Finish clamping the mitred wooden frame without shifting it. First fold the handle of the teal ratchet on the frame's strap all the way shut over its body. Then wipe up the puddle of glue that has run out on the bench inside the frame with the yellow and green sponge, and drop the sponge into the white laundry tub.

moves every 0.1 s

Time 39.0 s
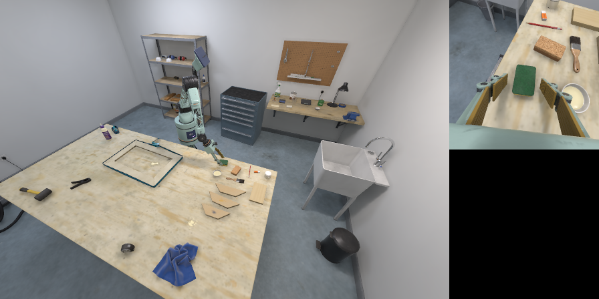C541 R487798553555583492484501401096e423617598

R511516497
R507509498
hold
hold
R500500500500500500460
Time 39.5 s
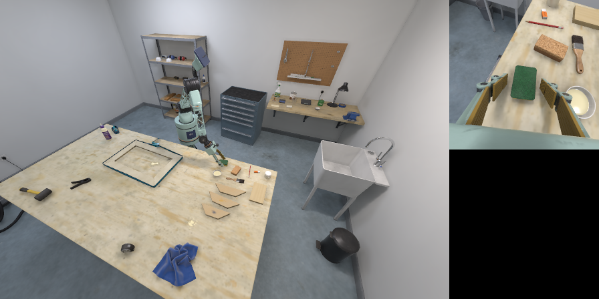C541 R490803552555583491483500401096e426621596

R500501500500500500460
R500500500500500500460
hold
R500500500500500500460
hold
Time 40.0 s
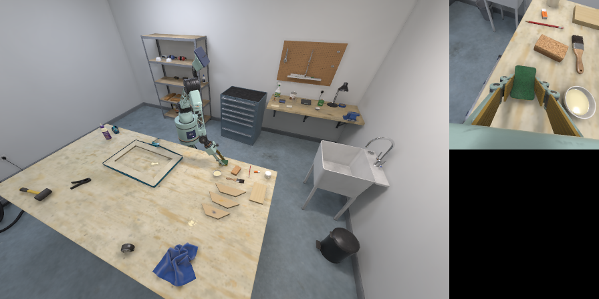C541 R490803552555583491483500401053e426621596

hold
hold
R500499500
R499490500
R498479500
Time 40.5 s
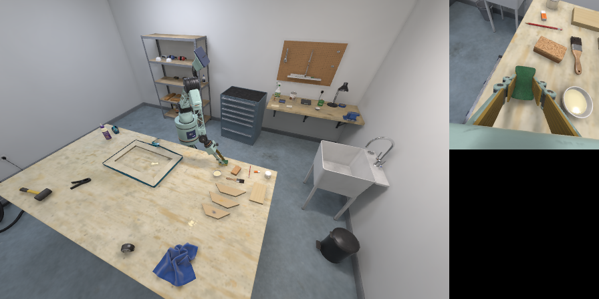C541 R490799552555583490483500401046e425620597

R492469500
R485465500
R480470500
R481478500
R489489500
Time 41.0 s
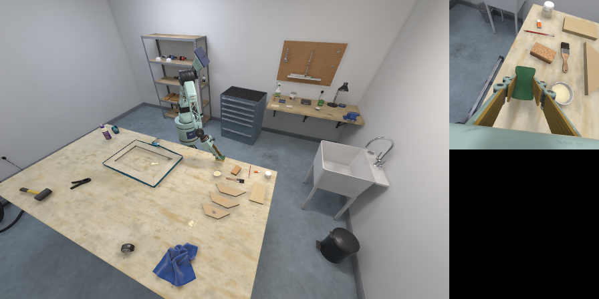C541 R481784552555583490483500402046e416607605

hold
hold
hold
hold
R485499498502506502500
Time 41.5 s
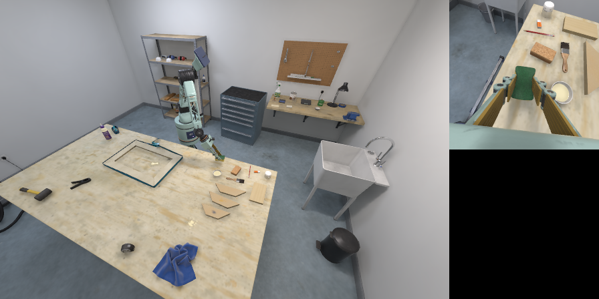C541 R480784552554583490482500402046e415607606

R470499497505511504500
R463498496505514504500
R463500495505515505500
R462500496506515506500
R461499495505516506500
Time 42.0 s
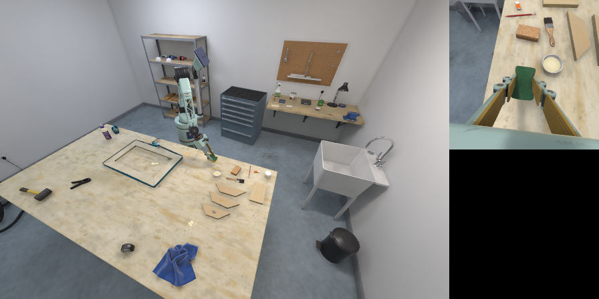C541 R462783550546588486458507409046e407602608

R461500495504516506500
R461500497504516506500
R461499496504517506500
R461500496503517505500
R461500496503516505500
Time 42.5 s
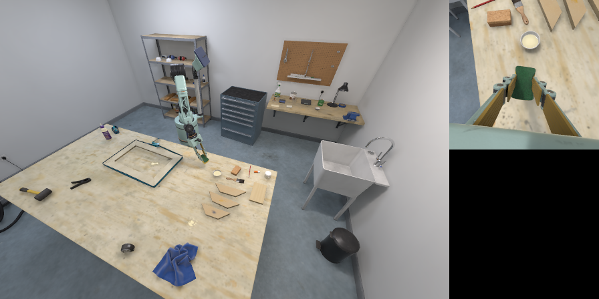C541 R441783547534592480432509427046e399597611

R461500496503516506500
R462500497502517506500
R462501498501517505500
R461501498501517504500
R461502499501517505500
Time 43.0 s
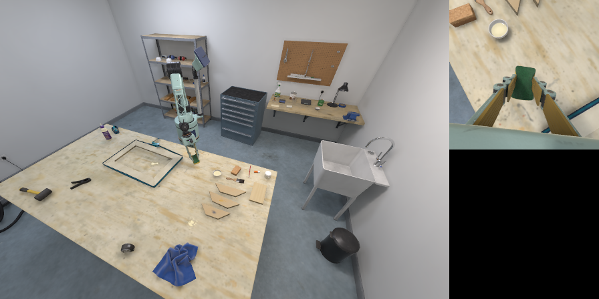C541 R418782545520595475411507455046e392594613

R461502499500517505500
R461502499499517505500
R460503500499517507500
R461503502499517508500
R460503502499517508500
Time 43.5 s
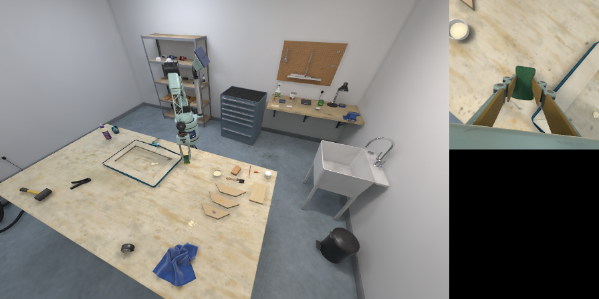C541 R396782544503595470401498485046e387593615

R458503502498518507500
R458504503498518506500
R459504503498518505500
R458504503498519504500
R457504504498519504500
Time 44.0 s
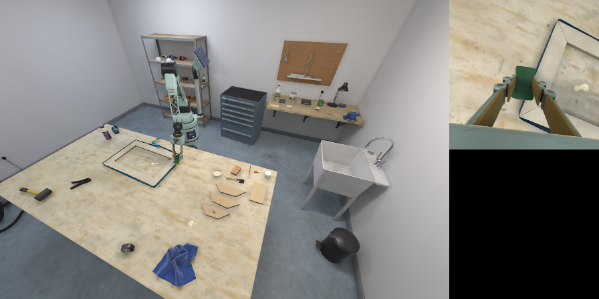C541 R373784545487594469402493519046e381593613

R458504505497518504500
R458504505496518504500
R458504505496518504500
R458504506496518504500
R458505506496518504500
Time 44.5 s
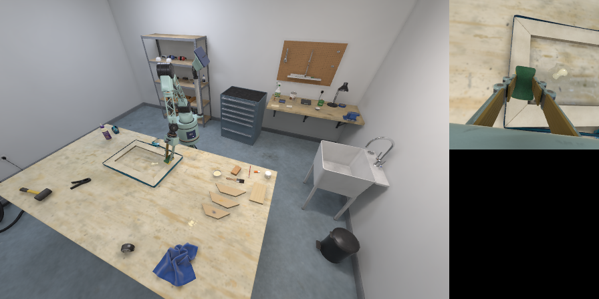C541 R350785548473591469414492551046e373595610

R458505506495518504500
R457505506495518504500
R458504506494518504500
R458504507494518504500
R459505507494517504500
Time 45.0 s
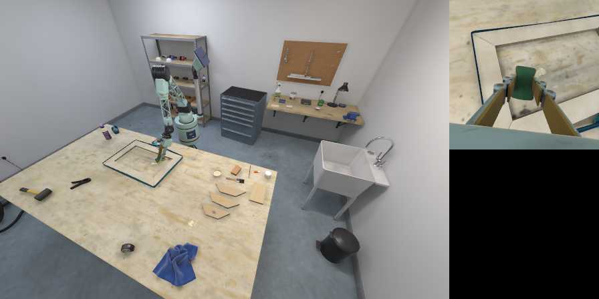C541 R330787551461587471433495574046e364599605

R459509506493517504500
R462514505493516504500
R468520504496510503500
R473524502
R481523502
